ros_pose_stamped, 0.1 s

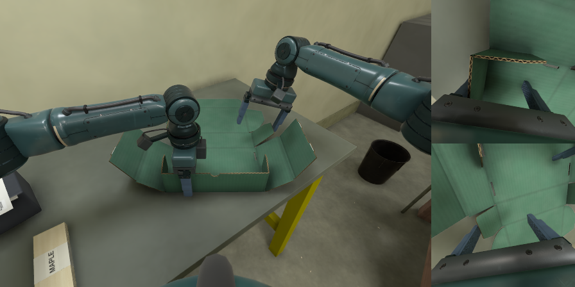R 603 -122 71, 0 25 -97, 0 97 25, 100. L 449 67 15, -1 0 -100, 100 1 -1, 85. Base. Head 0 42. Camera 109 0 431, 75 0 -66, 0 -100 0
right_pose: {position: {x: 0.6034, y: -0.1224, z: 0.0713}, orientation: {x: -0.002, y: 0.992, z: 0.127, w: 0.002}}
right_gripper: {position: 0.1000}
left_pose: {position: {x: 0.4494, y: 0.0670, z: 0.0151}, orientation: {x: -0.703, y: -0.711, z: 0.003, w: 0.005}}
left_gripper: {position: 0.0849}
base: {forward: 0.0000, left: 0.0000, turn_left: 0.000}
head: {pan: 0.001, tilt: 0.731}

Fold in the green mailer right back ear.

right_pose: {position: {x: 0.6054, y: -0.1018, z: 0.0792}, orientation: {x: -0.002, y: 0.990, z: 0.144, w: 0.002}}
right_gripper: {position: 0.0880}
left_pose: {position: {x: 0.4477, y: 0.0682, z: -0.0036}, orientation: {x: -0.707, y: -0.706, z: 0.024, w: 0.028}}
left_gripper: {position: 0.0856}
base: {forward: 0.0001, left: -0.0001, turn_left: 0.000}
